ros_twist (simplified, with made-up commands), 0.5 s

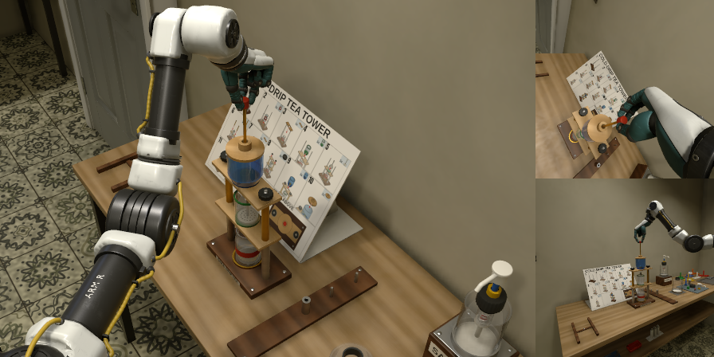R 652 -276 456, -1 -5 -100, 97 -23 0, 8, tips 15 36 124, 24 59 125, 6 59 125, -10 43 56, -22 42 51. Base. Camera -295 -519 1148, 73 15 -67, 21 -98 0

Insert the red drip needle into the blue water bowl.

twist: {linear: {x: 0.000, y: 0.000, z: -0.130}, angular: {x: 0.00, y: 0.00, z: 0.00}}
gripper: {position: 0.000}
thumb: {thumb_x: 0.000, thumb_y: 0.000, thumb_z: 0.000}
index: {index_x: 0.000, index_y: 0.000, index_z: 0.000}
middle: {middle_x: 0.000, middle_y: 0.000, middle_z: 0.000}
ring: {ring_x: 0.000, ring_y: 0.000, ring_z: 0.000}
little: {little_x: 0.000, little_y: 0.000, little_z: 0.000}
cmd_vel: {linear: {x: 0.000, y: 0.000}, angular: {z: 0.000}}
